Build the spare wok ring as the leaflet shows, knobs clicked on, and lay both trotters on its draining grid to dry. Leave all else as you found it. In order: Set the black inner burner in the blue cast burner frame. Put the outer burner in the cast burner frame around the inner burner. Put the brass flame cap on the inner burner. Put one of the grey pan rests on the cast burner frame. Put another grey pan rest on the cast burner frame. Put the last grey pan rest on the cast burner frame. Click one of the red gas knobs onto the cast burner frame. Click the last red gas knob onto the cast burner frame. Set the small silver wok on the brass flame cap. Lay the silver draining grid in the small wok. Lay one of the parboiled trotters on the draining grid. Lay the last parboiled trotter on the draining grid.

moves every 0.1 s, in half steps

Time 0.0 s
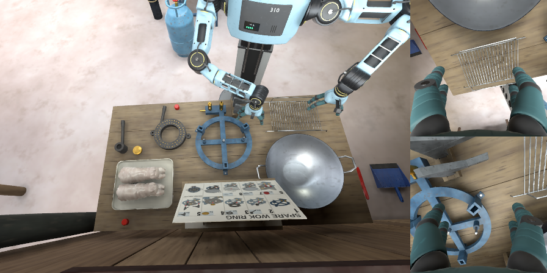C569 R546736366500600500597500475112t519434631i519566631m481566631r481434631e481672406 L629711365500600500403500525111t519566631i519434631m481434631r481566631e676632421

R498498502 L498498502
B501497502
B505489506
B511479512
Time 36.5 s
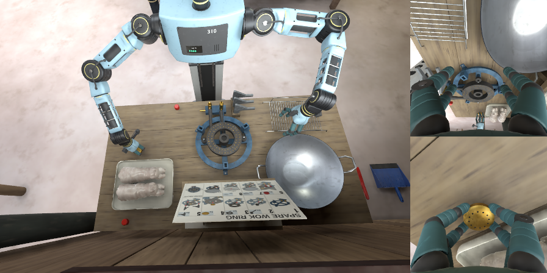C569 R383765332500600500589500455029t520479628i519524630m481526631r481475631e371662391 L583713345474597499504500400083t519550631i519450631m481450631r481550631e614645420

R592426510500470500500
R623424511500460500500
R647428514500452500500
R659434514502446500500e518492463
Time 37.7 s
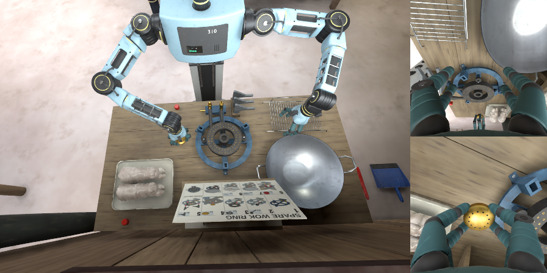C569 R455738338499600500590501544029t521479628i519524630m481526631r481475631e389661370 L584713345474597499504500400083t519550631i519450631m481450631r481550631e614646420

R672472517500436498500e630506432
R670476517500438498500
R670482517500442498500
R664488517500448498500i501447457m501446455r501553455
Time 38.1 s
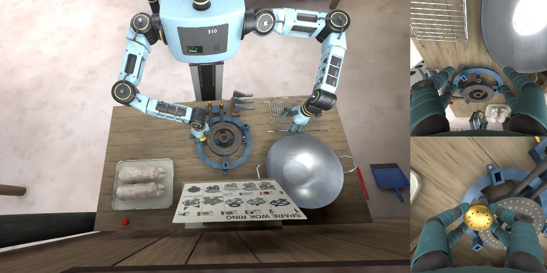C569 R483734340499600501569500573029t521479628i519524630m481526631r481475631e411662360 L584713345474597499504500400083t519550631i519450631m481450631r481550631e614645420

R649500516500456498500t497534482i501447457m501446455r501553455
R628510514500464498500i501447457m501446455r501553455
R595528512500474498500i501447456m501446454r501553455
R565542508498482498500i501448456m501446454r501553455
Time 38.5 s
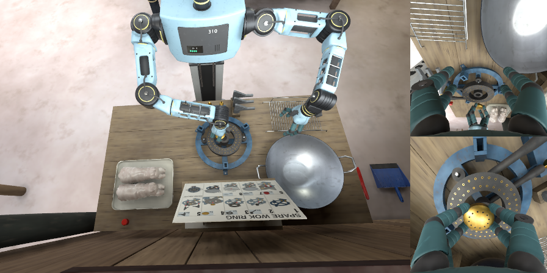C569 R506735342499600501551500586029t520478629i519524630m481526631r481475631e433664358 L584713345474597499504500400083t519550631i519450631m481450631r481550631e614645420

R534544505498490498500i501448457m501446455r501553455
R513536503i501448457m501446455r501553455
R502522500i501448457m501446454r501553455
R498510500500500498500i502448457m501446454r501553455
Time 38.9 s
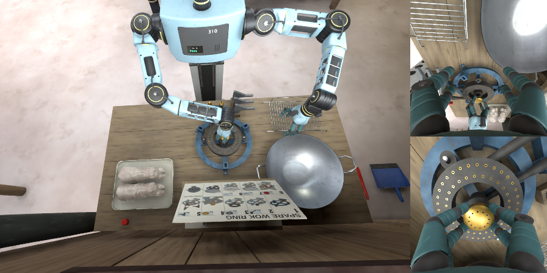C569 R510742343499600500547500588029t520478629i519524630m481526631r481475631e438667360 L584713345474597499504500400083t519550631i519450631m481450631r481550631e614645420

Ri502448457m501446454r502553455
Ri502448457m502446454r502553455
Ri502448457m502446454r502553455
Ri502448457m502446454r502553455
Ri502448457m502446454r502553455
Ri502448457m502446454r502553455
Ri502448457m502446454r502553455
Ri502448457m502446454r502553455
Rt497534482i502448456m502446453r502553454
Ri502448456m502446453r502553454
Ri502448456m502446453r502553454
Ri502448457m502446453r502554454
R496498501i502448457m502446453r502554454
Ri502448457m502446453r502553454
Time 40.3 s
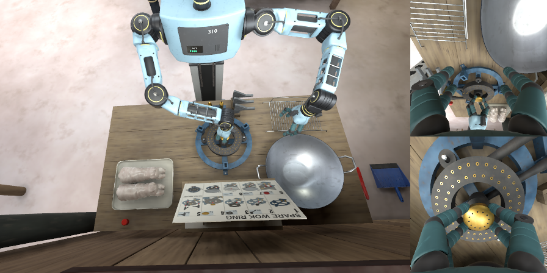C569 R510742343500600500547500588029t520478629i519524630m481526631r481475631e438668360 L584713345474596499504500400083t519550631i519450631m481450631r481550631e614645420

Ri502448457m502446453r502553454
R497498503i502448457m502446453r502553454
Ri502448457m502446453r502553454
Ri502448457m502446453r502553454
Ri502448457m502446453r502553454
R498500502i502448457m502446453r502553454
R498504502500500498500t498534483i502448457m502446453r502553454
R497510503499500496500i502448457m502446453r502553454
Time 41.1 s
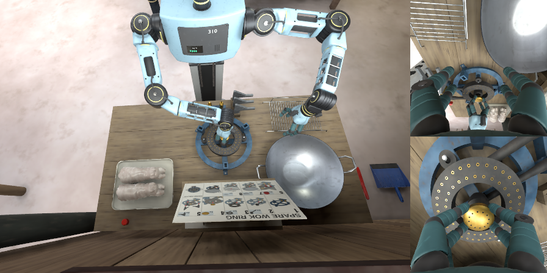C569 R510742343500600500547500588029t520478629i519524630m481526630r481475631e438668360 L584713345474596499504500400083t519550631i519450631m481450631r481550631e614645420

R497512503499500494500i502448457m502446453r502554454
R497514503t497534482i502448457m502446453r502554454
R497514503i502448457m502446453r502554454
R497516503i503448457m502446453r502554454
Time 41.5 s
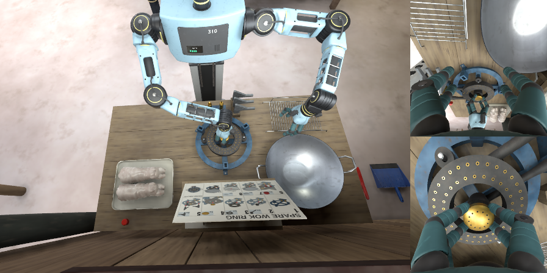C569 R510745343502600500547499588029t520478629i519524630m481526630r481475631e437669361 L584713345474596499504500400083t519550631i519450631m481450631r481550631e614645420

R498516502498500498500i503448457m502446453r502554454
R498516502i503448457m502446453r502554454
R498514502i503448457m502446453r502554454
Ri503448457m502446453r503554454
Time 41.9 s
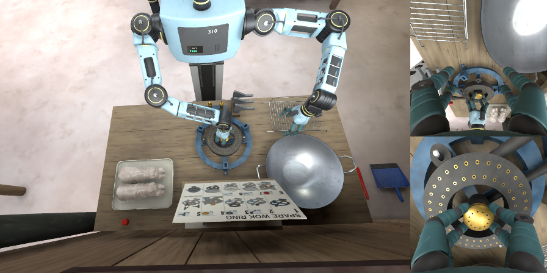C569 R510748343503600499547499588029t520478629i519524630m481526630r481475631e437670361 L584713345474596499504500400083t519550631i519450631m481450631r481550631e614645420

R498504500i503448457m503446453r503554454
Ri503448457m503446453r503553454
Ri503448457m503446453r503553454
Ri503448457m503446453r503553454
Ri503448457m503446453r503553454
Ri503448457m503446453r503553454
Ri503448457m503446453r503553454
Ri503448457m503446453r503553454
Ri503448457m503446453r503553454
R497502503t498526488i502456471m502453468r502546469
Rt499509497i501482494m501481494r501519494
Rt500499500i500501500m500501500r500499500
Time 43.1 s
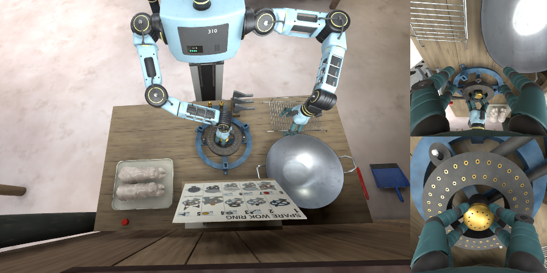C569 R510748343503600499547500588030t520477629i519524630m481526630r481474631e437671361 L584713345474596499504500400083t519550631i519450631m481450631r481550631e614646420

Rt500497500i500503500m500503500r500497500
Rt500496500i500505500m500505500r500496500
Rt499492501i500507500m500506500r500495500
Rt499491502i500507501m500505500r500495500
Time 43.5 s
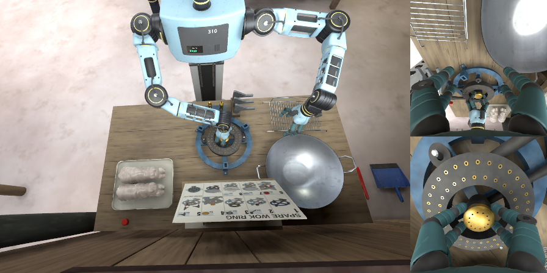C569 R510749343503600499547500588041t520472629i519529630m481531631r481469631e437671361 L584713345474596499504500400083t519550631i519450631m481450631r481550631e614646420

Rt498495502i500504501m500502501
R498496502r500499501
R498486502m500499500
R498472500t500494500i500506500m500506500r500494500e500482492
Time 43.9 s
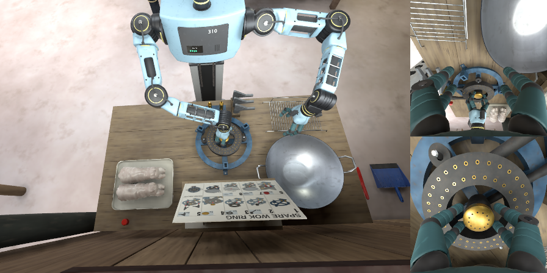C569 R510748343503600499547500588050t518467631i519533631m481533631r481466631e437671361 L584713345474596499504500400083t519550631i519450631m481450631r481550631e614645420

R498452500t500483500i500517500m500517500r500484500
R498438500m500516500
R498440502
R498452502
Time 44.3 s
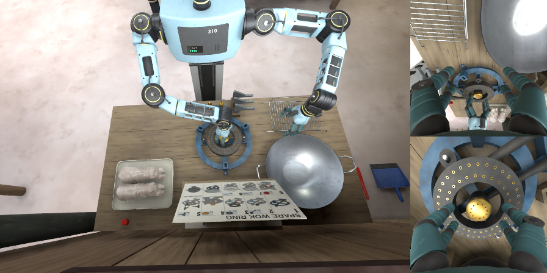C569 R510740343503600499547500588081t518451631i519548631m481548631r481452632e435666359 L584713345474596499504500400083t519550631i519450631m481450631r481550631e614645420

R498472502
hold
hold
hold
hold
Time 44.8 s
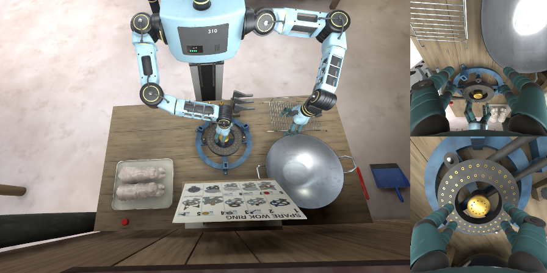C569 R510736343503600499547500588084t518450631i519550631m481550631r481451631e435665359 L584713345474596499504500400083t519550631i519450631m481450631r481550631e614645420

B498498500
B492490500
B483478500
B475467500
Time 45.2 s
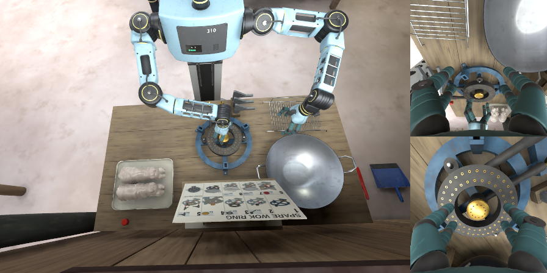C569 R507737345502600499547500588084t518450631i519550631m481550631r481451631e430665362 L581714348473596499504500400083t519550631i519450631m481450631r481550631e610645423

B468458500
R491496506 B464453500
B463452501
B464454501
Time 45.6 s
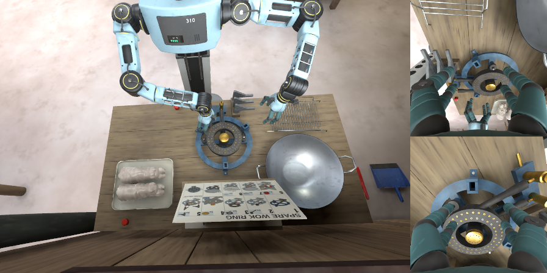C569 R485736360503600499547500588084t518450631i519550631m481550631r481451631e410665376 L559713363474597498504499400083t519550631i519450631m481450631r481550631e590645437

B468459501
B474466500
B481476500
B490488500
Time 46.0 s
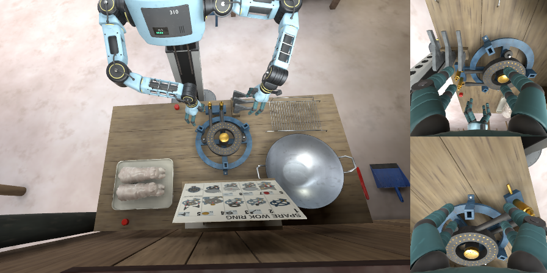C569 R470736372503600499547500588084t518450631i519550631m481550631r481451631e396665387 L544713374474597498504500400083t519550631i519450631m481450631r481550631e575646448

hold
hold
hold
hold
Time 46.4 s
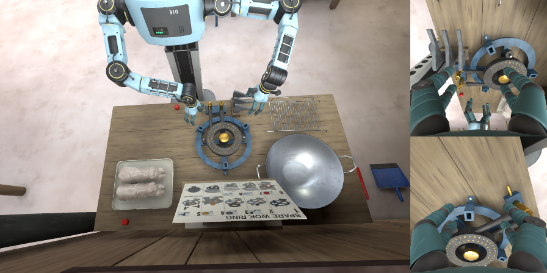C569 R471737371503600499547499588084t518450631i519550631m481550631r481451631e395665388 L545714374473596499504500400083t519550631i519450631m481450631r481550631e574646449

hold
hold
hold
hold
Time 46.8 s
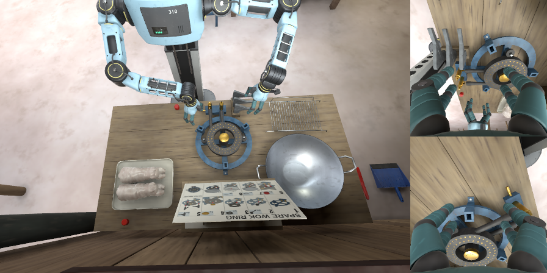C569 R470736372503600499547500588084t518450631i519550631m481550631r481451631e395665388 L544713375474597499504500400083t519550631i519450631m481450631r481550631e574645449

hold
hold
hold
R494490510497504495500 L498506511500500502500t500493500i500507500m500507500r500493500
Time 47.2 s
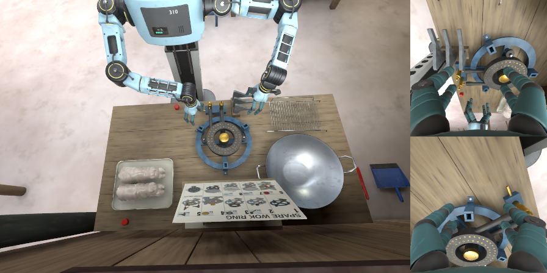C569 R470736372503600499547500588084t518450631i519550631m481550631r481451631e395665388 L544713375474596499504500400083t519550631i519450631m481450631r481550631e574645449

R494482518493510489500 L500516518499500506500t500489500i500512500m500512500r500488500
R490470531487520480500 L502538536500500516500t500489500i500512500m500512500r500488500
R486462540481530471500 L502556555499500525500t500489500i500512500m500512500r500488500
R486458546477532468500 L503574567499500533500t500488500i500512500m500512500r500488500
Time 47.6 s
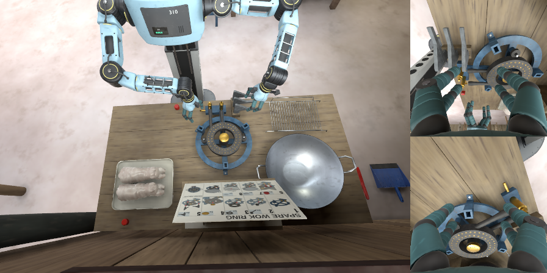C569 R469733375512599492555500584084t518450631i519550631m481550631r481451631e388665387 L544719379467594499504500400058t519537631i519463631m481463631r481537631e575642452

R487458544477532468500 L502580571498500535500t500488500i500512500m500512500r500488500
R490466537482524475500 L497578560497500531500t500488500i500512500m500512500r500488500
R494474528488516482500 L494568544499500523500t500494500i500506500m500506500r500494500
R496484517494510491500 L487552525499500515500t500487496i500519494m500519494r500481494
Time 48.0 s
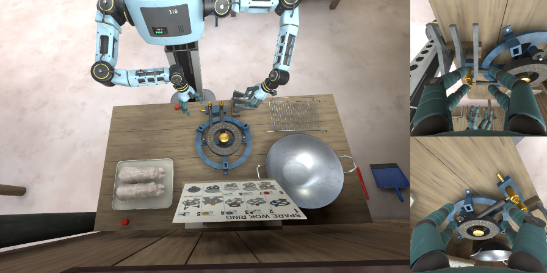C569 R468727381524595478567500575084t518450631i519550631m481550631r481451631e379665388 L544731389450587498503500400032t519523631i519475631m481475631r481525631e575641454

L484534512t500496500i500505500m500505500r500495500
L489518505t500487496i500519493m500519493r500481493
Lt500475487i500535479m500535479r500465479
Lt500503501i500495502m500495502r500505502
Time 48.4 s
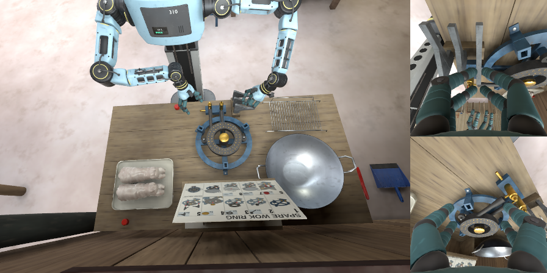C569 R468726382525594477568500573084t518450631i519550631m481550631r481451631e378665388 L542736390447585498503500400000t519507626i519496625m481495625r481505625e575643453

hold
Lt500511504m500486505r500514505
Lt500505502
Li500497501m500497501r500503501
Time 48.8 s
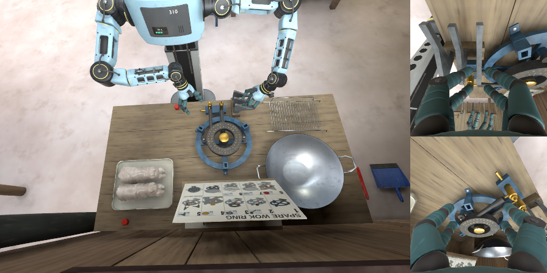C569 R468726382525594477568500573084t518450631i519550631m481550631r481451631e378665388 L542736390447585498503500400020t519519631i519482631m481482631r481518631e575643453

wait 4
L497498503
hold
hold
hold
L492506502502500498500
L486514501501500496500
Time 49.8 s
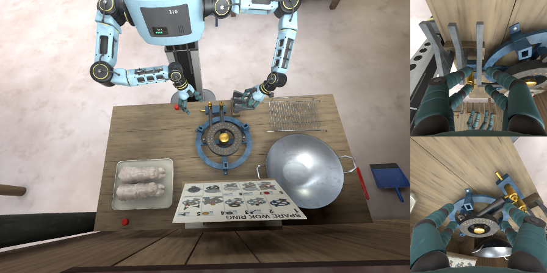C569 R468726382525594477568500573084t518450631i519550631m481550631r481451631e378665388 L541736390448585498504500400022t519519631i519481631m481480631r481520631e575643453

L478526501501500494500
L474536502
L472540502
L476538501t500495500i500505500m500505500r500495500
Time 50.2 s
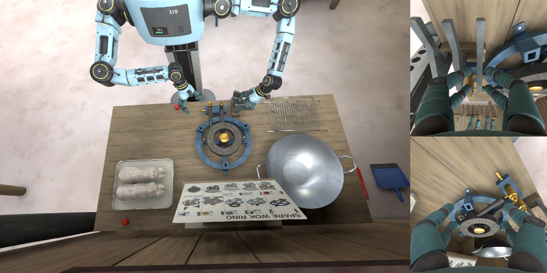C569 R468726382525594477568500573084t518450631i519550631m481550631r481451631e378665388 L538741390450586499503500400022t519519631i519481631m481480631r481520631e574647452

L480528500
L486518501t500494500i500505500m500505500r500495500
L490510502t500495500i500505500m500505500r500495500
Lt500494500i500505500m500505500r500495500
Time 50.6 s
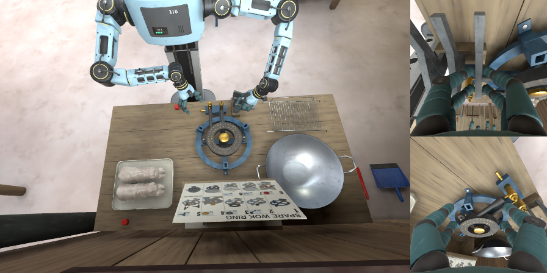C569 R468726382525594477568500573084t518450631i519550631m481550631r481451631e378665388 L535745390450587499504500400010t519513631i519486631m481486631r481514631e574651451

Lt500499500i500505500m500505500r500495500
Lt500491496i500512495m500512495r500488495
Lt500475485i500535476m500534477r500466477
Lt500463472i500548453m500547454r500452454
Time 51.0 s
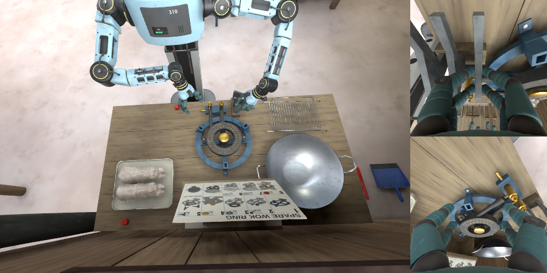C569 R468726382525594477568500573084t518450631i519550631m481550631r481451631e378665388 L535745390450587498504500400006t519511631i519489631m481489631r481511631e574651450

Lt500461468i500549445m500549446r500451446
Lt500462469
L498490502
L498480502t500463470r500452447
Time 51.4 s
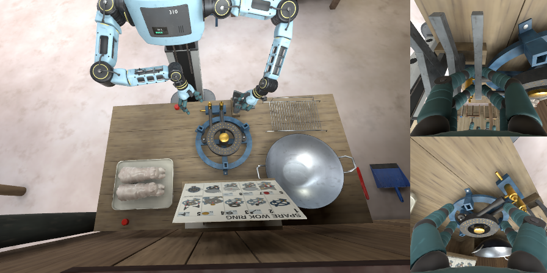C569 R468726382525594477568500573084t518450631i519550631m481550631r481451631e378665388 L535745390450587499504500400004t519510630i519489631m481490630r481510630e574651451

L498462500
L498446500500498500500
L497426495500492500500
L492410483502480500500
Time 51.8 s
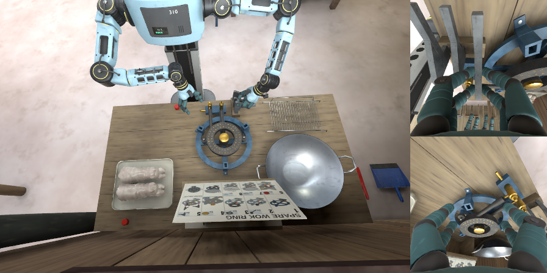C569 R468726382525594477568500573084t518450631i519550631m481550631r481451631e378665388 L535737389450587497506500400004t519510630i519489631m481490630r481510630e574646452

L484400456500464500500
L472396422500448500500
L463402391500432500500
L454414367500420500500
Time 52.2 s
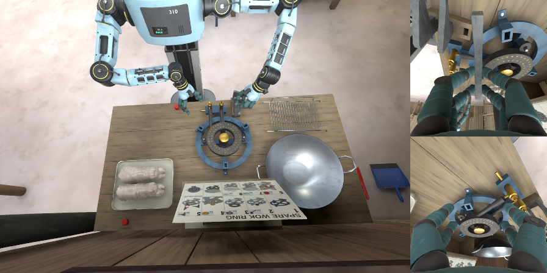C569 R468726382525594477568500573084t518450631i519550631m481550631r481451631e378665388 L531721376454587483535501406004t519510630i519489631m481490630r481510630e575641453

L448432352498412500500
L446446342498406500500
L445460336496402501500e463604400
L442470333496402501500
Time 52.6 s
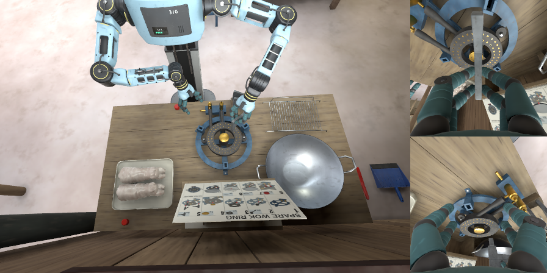C569 R468726382525594477568500573084t518450631i519550631m481550631r481451631e378665388 L524713350468587463576501436004t519510630i519489631m481490630r481510630e572654443

L442484333496404499500
L440496333498408498500
L442512343498416498500
L446526360498428498500
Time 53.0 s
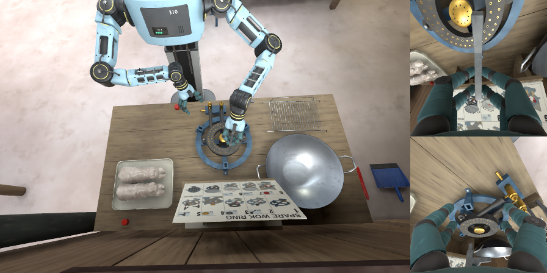C569 R468726382525594477568500573084t518450631i519550631m481550631r481451631e378665388 L516713323489587452598501480004t519510630i519489631m481490630r481510630e558669420

L457542391498444498500
L469554425498460498500
L481556459498474498500
L490548482
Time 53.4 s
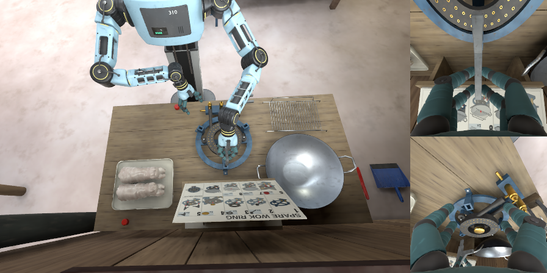C569 R468726382525594477568500573084t518450631i519550631m481550631r481451631e378665388 L511721310501587451600501503004t519510630i519489631m481490630r481510630e543673408

L495534497
hold
L497506505500500498500
hold
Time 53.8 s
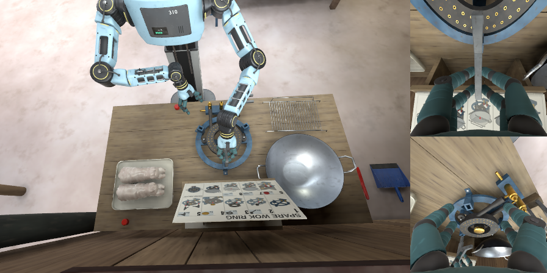C569 R468726382525594477568500573084t518450631i519550631m481550631r481451631e378665388 L511725309502587450600500504004t519510630i519489631m481490630r481510630e541675407

Lt500464471i500549444
hold
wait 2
L500500502500502502500
L500504502501504504500
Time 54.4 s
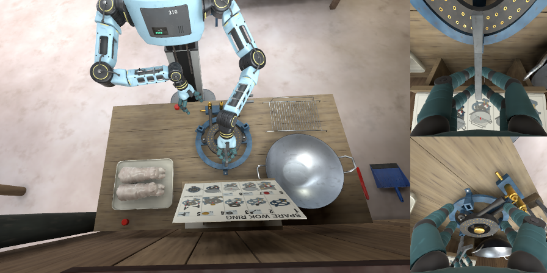C569 R468726382525594477568500573084t518450631i519550631m481550631r481451631e378665388 L511726309501587450600500503004t519510630i519489631m481490630r481510630e541675407

L500508502501504506500
L500510502501504504500
L500512502
L498514502500502502500
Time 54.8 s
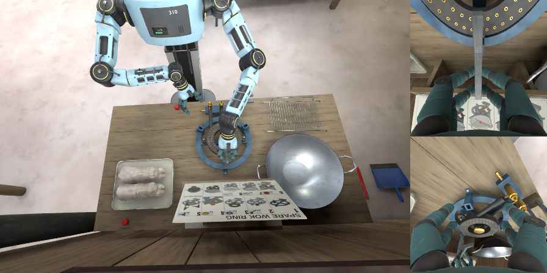C569 R468726382525594477568500573084t518450631i519550631m481550631r481451631e378665388 L511728309498587451600502501004t519510630i519489631m481490630r481510630e541675407

L497520505
L497528505
L499532504
L498532502
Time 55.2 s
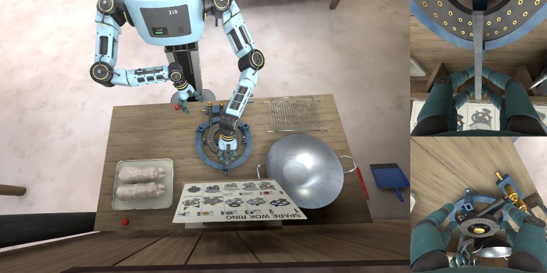C569 R468726382525594477568500573084t518450631i519550631m481550631r481451631e378665388 L511733309498587451600503501004t519510630i519489631m481490630r481510630e540677408

L498526502
L497518503
hold
L499502504
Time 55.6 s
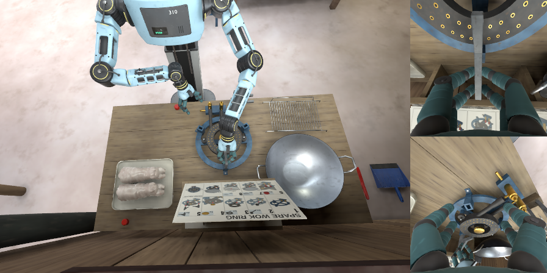C569 R468726382525594477568500573084t518450631i519550631m481550631r481451631e378665388 L511736309498587451600503501004t519510630i519489631m481490631r481510630e539678408

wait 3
Lt500479489i500533477m500532478r500468479
Lt500501500i500501500m500501500r500501500
L500504502t500502500i500498500m500498500r500502500
Lt500504500i500496500m500496500r500504500
